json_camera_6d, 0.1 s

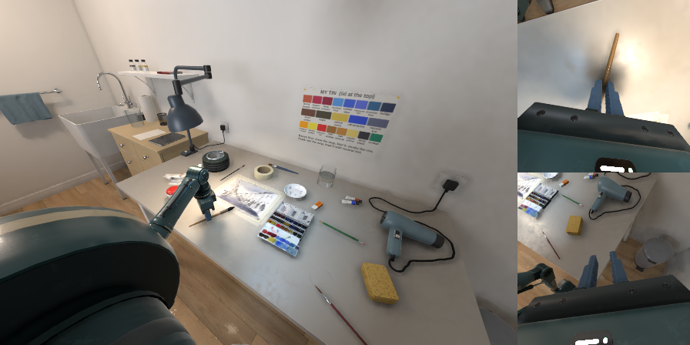R 502 273 172, -2 20 98, 99 -12 4, 23. L -213 185 724, 1 84 54, -52 -46 72, 8. Base. Head 35 33. Camera 566, 0 -84 -55
{"right": {"position": [0.502, 0.273, 0.172], "rotation": [-0.129, -0.972, 0.198, 0.992, -0.123, 0.041], "gripper": 0.023}, "left": {"position": [-0.213, 0.185, 0.724], "rotation": [-0.856, 0.290, -0.429, -0.518, -0.458, 0.723], "gripper": 0.008}, "base": [0.000, 0.000, 0.000], "head": [0.607, 0.579]}

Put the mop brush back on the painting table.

{"right": {"position": [0.502, 0.273, 0.172], "rotation": [-0.129, -0.972, 0.198, 0.992, -0.123, 0.041], "gripper": 0.023}, "left": {"position": [-0.213, 0.187, 0.724], "rotation": [-0.856, 0.286, -0.431, -0.518, -0.452, 0.727], "gripper": 0.040}, "base": [0.000, 0.000, 0.000], "head": [0.604, 0.580]}
